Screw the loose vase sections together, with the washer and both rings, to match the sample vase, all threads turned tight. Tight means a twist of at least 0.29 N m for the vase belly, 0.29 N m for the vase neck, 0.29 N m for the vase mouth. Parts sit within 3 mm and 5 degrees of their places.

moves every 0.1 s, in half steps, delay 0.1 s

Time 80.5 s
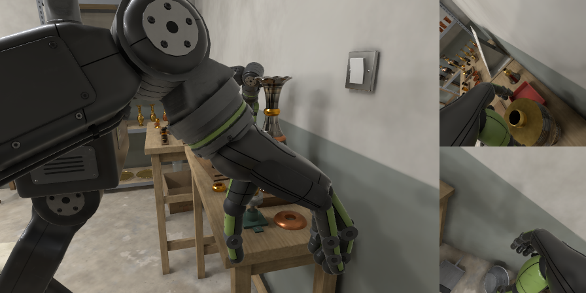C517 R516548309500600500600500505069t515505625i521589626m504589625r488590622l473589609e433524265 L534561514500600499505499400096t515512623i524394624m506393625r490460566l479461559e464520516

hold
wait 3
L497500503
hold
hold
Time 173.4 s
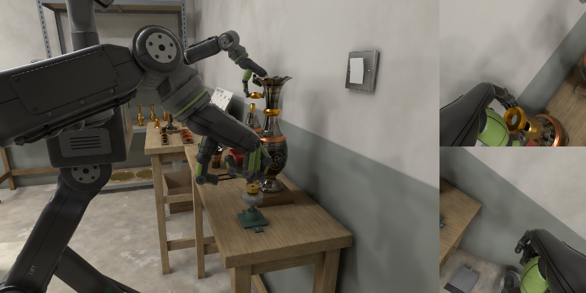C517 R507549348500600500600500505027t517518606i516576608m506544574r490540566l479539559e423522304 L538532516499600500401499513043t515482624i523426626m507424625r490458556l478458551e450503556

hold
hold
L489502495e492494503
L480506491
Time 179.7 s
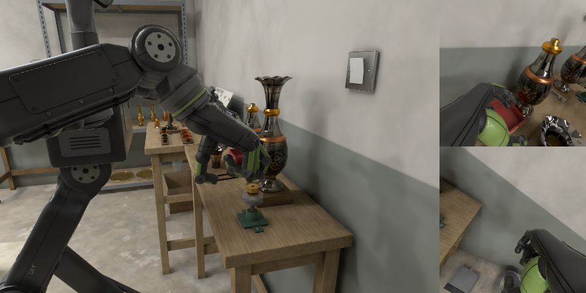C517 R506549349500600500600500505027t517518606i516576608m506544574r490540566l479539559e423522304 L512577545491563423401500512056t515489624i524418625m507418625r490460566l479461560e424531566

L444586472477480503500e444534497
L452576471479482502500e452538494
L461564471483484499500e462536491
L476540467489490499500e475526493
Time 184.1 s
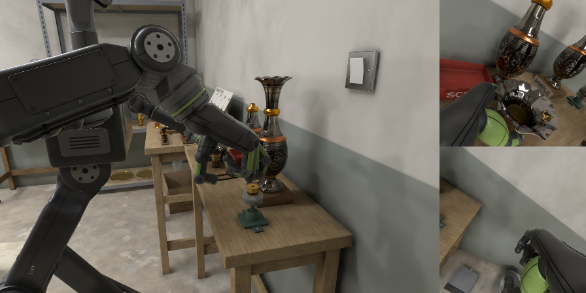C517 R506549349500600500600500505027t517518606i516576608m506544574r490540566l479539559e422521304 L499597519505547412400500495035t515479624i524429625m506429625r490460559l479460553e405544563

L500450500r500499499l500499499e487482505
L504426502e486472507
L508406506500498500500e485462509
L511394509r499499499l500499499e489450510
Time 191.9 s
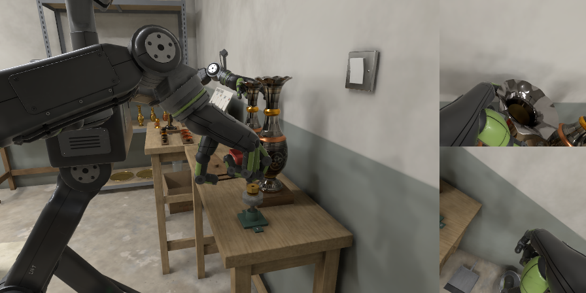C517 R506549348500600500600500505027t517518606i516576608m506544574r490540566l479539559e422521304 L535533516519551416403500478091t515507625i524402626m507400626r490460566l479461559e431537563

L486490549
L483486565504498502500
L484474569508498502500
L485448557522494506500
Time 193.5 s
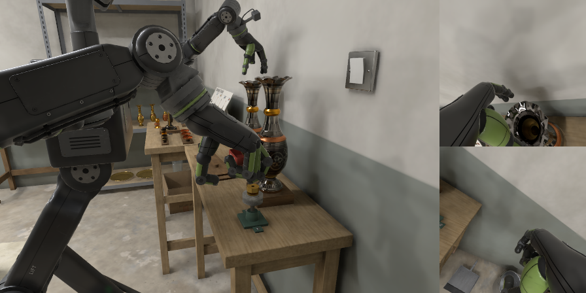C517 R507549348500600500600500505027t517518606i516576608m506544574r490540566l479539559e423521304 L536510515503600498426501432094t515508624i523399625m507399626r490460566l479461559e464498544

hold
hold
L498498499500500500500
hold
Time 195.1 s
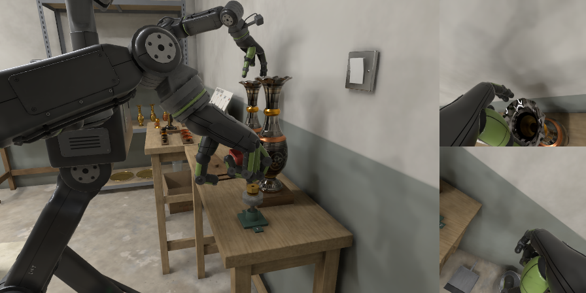C517 R506549348500600500600500505027t517518606i516576608m506544574r490540566l479539559e422521304 L536513514500600501427500432094t515508624i523399625m507399626r490460566l479461559e453473539

hold
Lt500501500i500498500
Lt500508497i500490496m499494497r500501505l500501501
Lt500517492i499482491m499486494r499491529l501502514
Lt501523486i498475484m498476487r496455548l497481540
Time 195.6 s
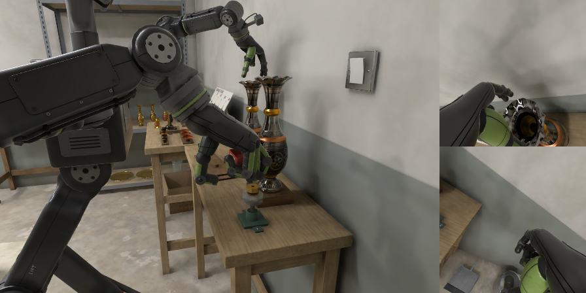C517 R507549348500600500600500505027t517518606i516576608m506544574r490540566l479539559e423521304 L536513514500600501427500432096t515512623i523393623m506396624r490461569l479461560e453473539

Lt500521486i498484488m498477486r494417535l492438540
Lt498513489i499488490r499420511l488416512
Lm499493493r500449491l493434489
Lt499502497i500497497m500498497l499471482
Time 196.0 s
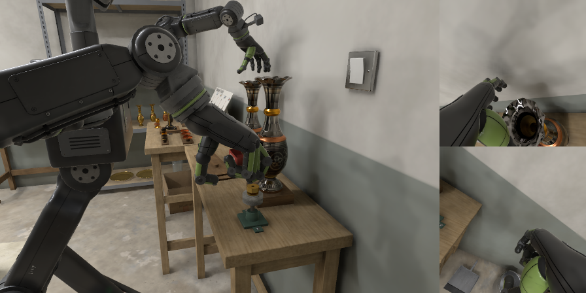C517 R507549348500600500600500505027t517518606i516576608m506544574r490540566l479539559e422521304 L536513514500600501427500432096t514535608i521372609m504371610r486380611l469393600e453473539

Lt499501499m500499499r501493496l501492491
L498508505498500499500t501493507i500512510m500511510r500511509l503505505
L496524509t501488510m500512510l502506505
L495538511i500512509m500512509l501505505
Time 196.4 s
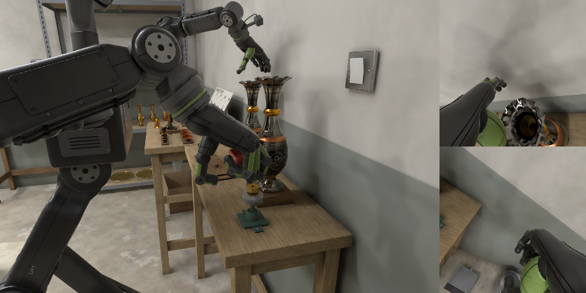C517 R506549348500600500600500505027t517518606i516576608m506544574r490540566l479539559e422521304 L536514515500600500427500432096t514533610i521375612m504374613r487375610l471382592e453473540

L497542507t501492505
L498532504t501501499m500500499
L499514502t500505497m500501501
Lt500502499
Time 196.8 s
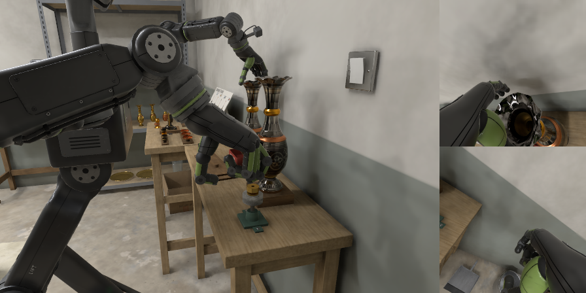C517 R507549348500600500600500505027t517518606i516576608m506544574r490540566l479539559e422521304 L536522516500600500427500432096t515525616i521384617m504382618r487383615l472386595e453477542

Lt500498501
L496498500t500496502
Lt500496501m500501500
Lt500493503i500504502m500502501
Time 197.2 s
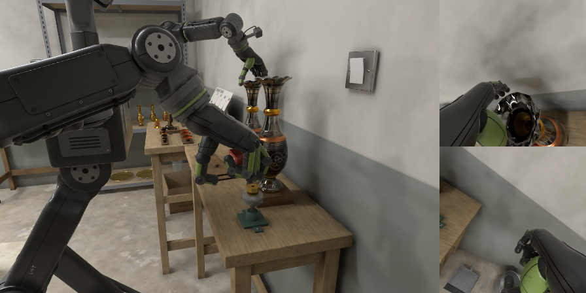C517 R506549348500600500600500505027t517518606i516576608m506544574r490540566l479539559e422521304 L536522516500600500427500432096t515524616i521384617m504383619r487383616l472386595e453477542

Lt500499501i500499500m500500499
Li500499500m500499500
L498498504
Lm500499500
hold
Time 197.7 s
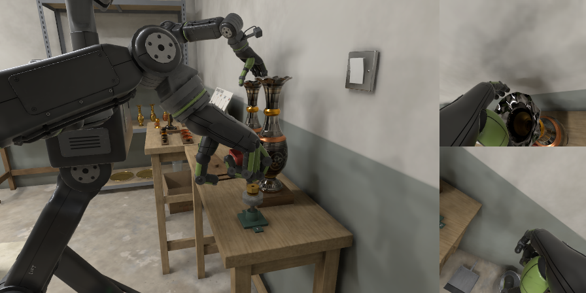C517 R506549348500600500600500505027t517518606i516576608m506544574r490540566l479539559e422521304 L536522516500600500427500432096t515522618i521384618m504383619r487383616l472386595e453477542

hold
L497500503t500491505i500512507m500512506r500512506l500511508
L497502501t500488506
L497502501i500514506m500512505r500511505l501510507
L497502501t500499500m500511502r500510502l501509505
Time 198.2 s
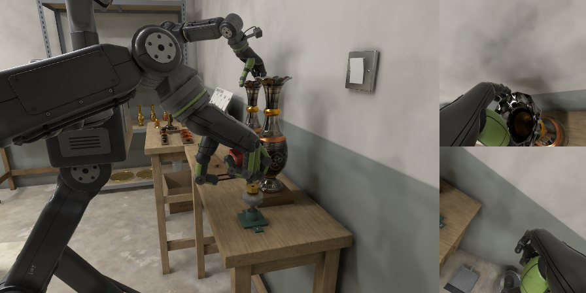C517 R506549348500600500600500505027t517518606i516576608m506544574r490540566l479539559e422521304 L536522516500600500427500432096t515518621i521391623m504391624r487391620l471393601e453477543

L499508502t501493502i500503501m500498499r500504500l500503502
L499514502t501487504i500503501m500497500
L499512502499520502500
L498510504499558502500i499507503r500499500
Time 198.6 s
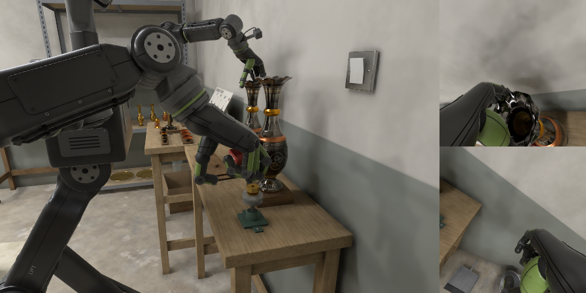C517 R506549348500600500600500505027t517518606i516576608m506544574r490540566l479539559e422521304 L536523516500600500427500432096t515517621i521392623m504395625r487399621l472400604e453478543

L498510504499584502500t500488504i500509504m500501500
L498512505498594499500t500487504i500511504
L498514505498596499500
L500514504500594500500t500482505m500501500
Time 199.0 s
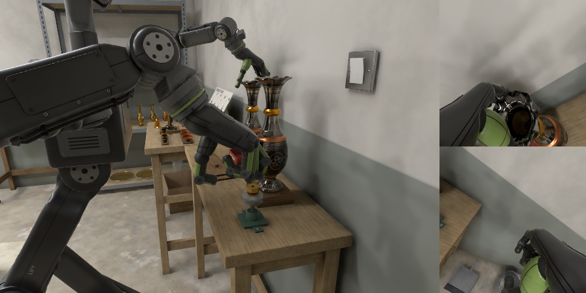C517 R506549348500600500600500505027t517518606i516576608m506544574r490540566l479539559e423521304 L535523515500600500402500479096t515519621i521389622m504395625r487398621l472399604e447485552

L500514504500594500500
L500516504500594500500
L501516507500594500500
L501516507499596502500t500481505i499513504m500501500
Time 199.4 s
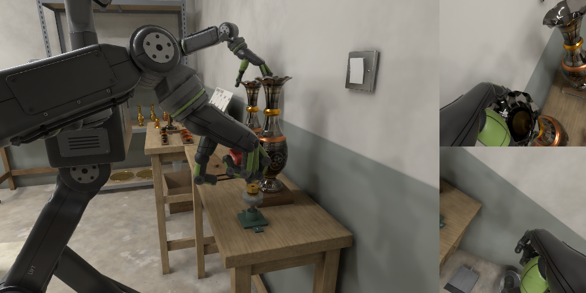C517 R506549348500600500600500505027t517518606i516576608m506544574r490540566l479539559e422521304 L535523515500600500411500546096t515518621i522389622m504395625r487398621l472399604e448495556

L501516507499596502500
L502516505500590500500
L500516504500558500500
hold
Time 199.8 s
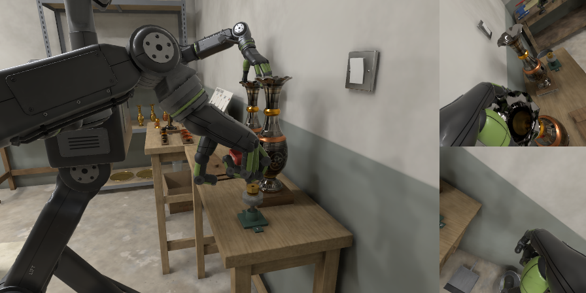C517 R506549348500600500600500505027t517518606i516576608m506544574r490540566l479539559e422521304 L535523515501600499460501592096t515518621i522389622m504396625r487398621l472399604e459500549

hold
L501516507
Lt500480505i499514505
L501500503500500500500t500485504i499511504
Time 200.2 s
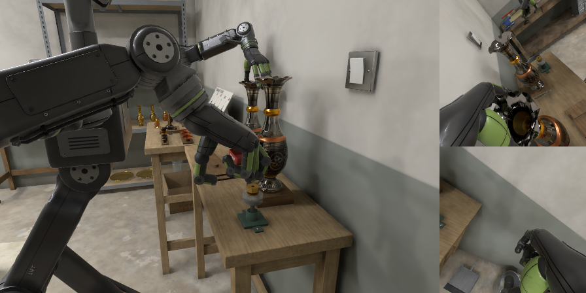C517 R506549348500600500600500505027t517518606i516576608m506544574r490540566l479539559e423521304 L535523515501600499469501595096t515518621i522389622m504396625r487398621l472399604e462500548

L502502505t500495501i500503501
L505506509501500503500t500503499i500498499m500499500r500499500l500499500
L502504510t500507497i500496498m500496500r500496500l500498499
L501496507502494501500t499507496i500494497m500494499r500494500l500496498
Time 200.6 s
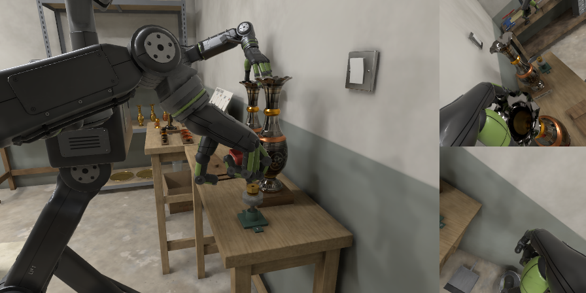C517 R506549348500600500600500505027t517518606i516576608m506544574r490540566l479539559e423521304 L536523516500600499469502595096t516516621i522388622m504396625r487398621l472399604e462500547

L500494504502460501500t499507495i499493495m500489495r500487495l500489492
L498496504502422501500t499502497i499493494
L495496502502404501500t501500499i499496495e433484542
L493496501500400500500t501497502i500501499r500498498l500496497
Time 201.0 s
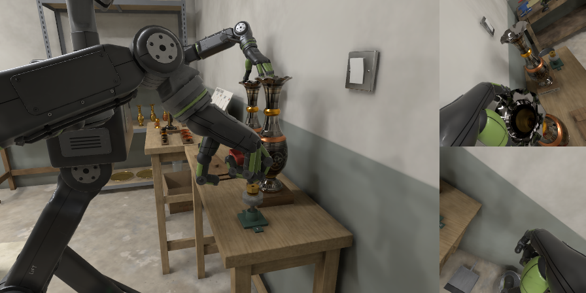C517 R507549348500600500600500505027t517518606i516576608m506544574r490540566l479539559e422521304 L537523516499600500443499582096t515526616i521383619m504386621r487386618l472392600e457500551

L496496500501400498500t501497501i500503501l500496497
L499498497501400498500t502499500l499496497e471460502
L499498497500400500500t499499500l499498498
L499498497500400500500i500501501
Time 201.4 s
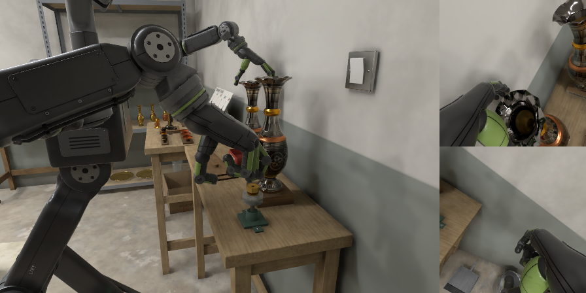C517 R506549348500600500600500505027t517518606i516576608m506544574r490540566l479539559e422521304 L536523517499600500402499522096t516522618i521384618m504384620r487384616l472388597e447493555

L500498500500400500500
L499498502500400500500l500498498e538454451
L497498501499400502500
L498496499501400503500
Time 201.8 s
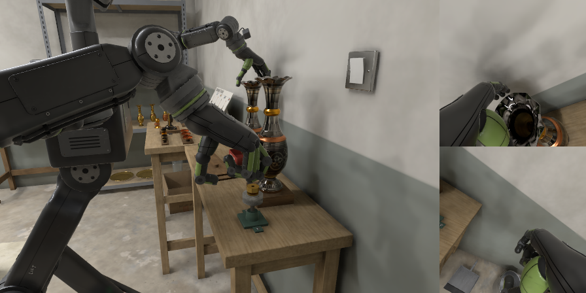C517 R506549348500600500600500505027t517518606i516576608m506544574r490540566l479539559e423521304 L536523516500600499413500450096t515522618i521385619m504384620r487384616l472390598e451484548

L500498500501400503500t501500500e562472427
L497500501501400503500e560476422
L497500501501400503500e554478415
L496500500502406501500e549480412
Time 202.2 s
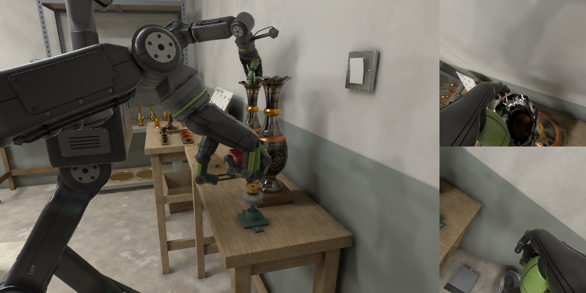C517 R507549348500600500600500505027t517518606i516576608m506544574r490540566l479539559e423521304 L537522516500600499469499405096t515521618i521385619m504384620r487384616l473390598e463477534

L496496498502442501500
L496496500500480500500
hold
hold
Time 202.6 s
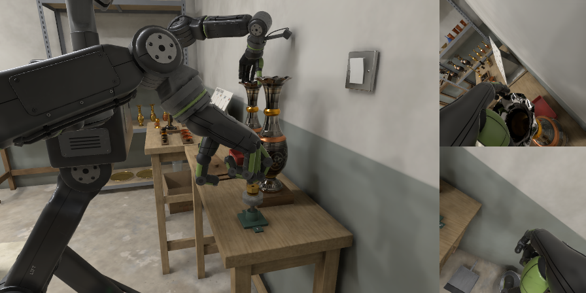C517 R507549348500600500600500505027t517518606i516576608m506544574r490540566l479539559e422521304 L537522516500600500514500401096t515521618i521385619m504384620r487384616l473390598e470475522

hold
L500498500500500500500
L496500498
L491500500
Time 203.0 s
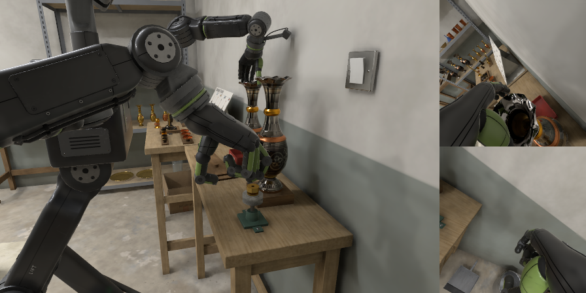C517 R506549348500600500600500505027t517518606i516576608m506544574r490540566l479539559e422521304 L536522516500600500514500401096t515521618i521385619m504384620r487384616l473390598e470475522

L488500501
hold
hold
hold
